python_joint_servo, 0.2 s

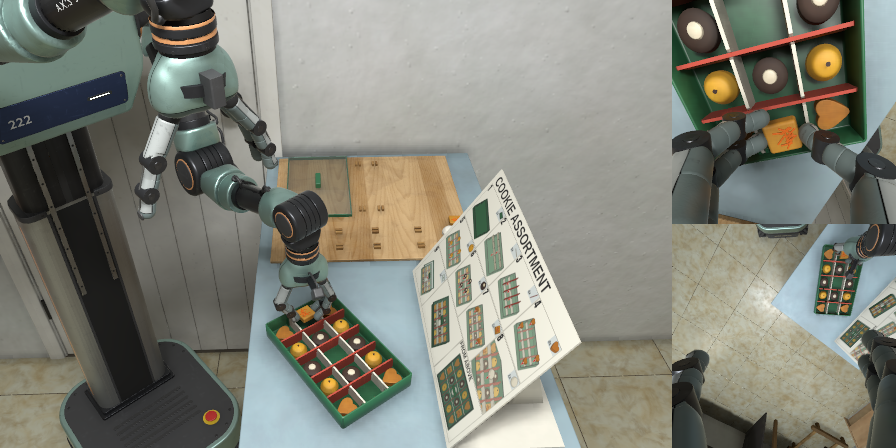R joints 108 -21 9 7 -116 -67, 623 -11 1379, 0 0 -100, 0 100 0, 126, tips 0 -75 146, 12 74 147, -12 74 147. L joints 14 -4 92 -5 -106 67, 493 212 898, 0 0 -100, -38 -92 0, 25, tips 0 21 145, 12 -20 146, -12 -21 147. Torso joints 830. Base. Camera 1111 -264 1741, -58 52 -63, 67 74 0
right.servo_j([1.889, -0.363, 0.165, 0.123, -2.031, -1.170])
right.gripper.move(0.126)
right.move_thumb(0.000, -0.075, 0.146)
right.move_index(0.012, 0.074, 0.147)
right.move_middle(-0.012, 0.074, 0.147)
left.servo_j([0.247, -0.079, 1.599, -0.081, -1.842, 1.175])
left.gripper.move(0.025)
left.move_thumb(0.000, 0.021, 0.145)
left.move_index(0.012, -0.020, 0.146)
left.move_middle(-0.012, -0.021, 0.147)
torso.move(0.830)
base.move(0.000, 0.000, 0.000)

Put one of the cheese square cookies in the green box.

right.servo_j([1.882, -0.363, 0.180, 0.121, -2.039, -1.169])
left.servo_j([0.247, -0.077, 1.593, -0.080, -1.835, 1.176])
left.gripper.move(0.024)
